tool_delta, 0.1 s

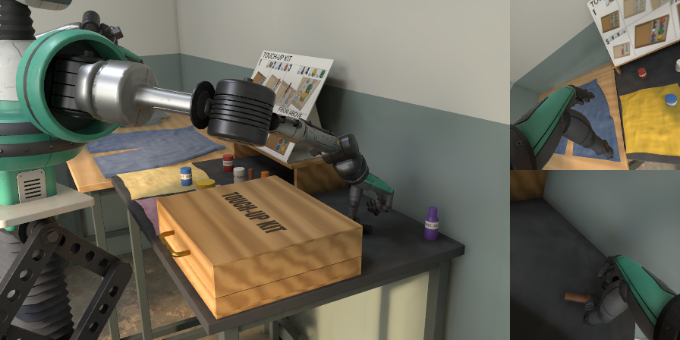R 246 483 1067, 1 100 0, 84 0 55, 31, tips 16 14 112, 16 76 108, 6 44 74, -10 40 66, -21 39 60. L -384 226 1534, 0 100 0, -67 0 -74, 96, tips 15 12 123, 21 -106 124, 4 -106 125, -13 -107 122, -28 -104 102. Base. Camera 509, -1 31 95, 100 3 0

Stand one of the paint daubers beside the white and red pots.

R502495494499501495488t501511494i501495499m500500499r500500500l500500499 L500500500 B500500500
